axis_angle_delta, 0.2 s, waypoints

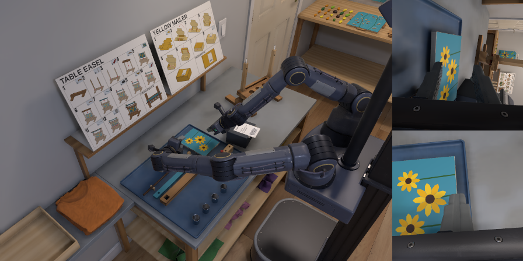R 596 118 72, 67 0 -75, 0 -100 0, 0. L 648 276 75, 24 -90 -36, 0 -37 93, 40. Base. Camera -65 1076 1159, 45 -57 -69, -79 -62 0

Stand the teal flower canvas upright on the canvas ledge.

right position: 0.1 0.0 -0.2; rotation: 0.98 -0.18 0.11 0.1
left position: 0.0 0.0 0.0
base: 0.0 0.1 0.0
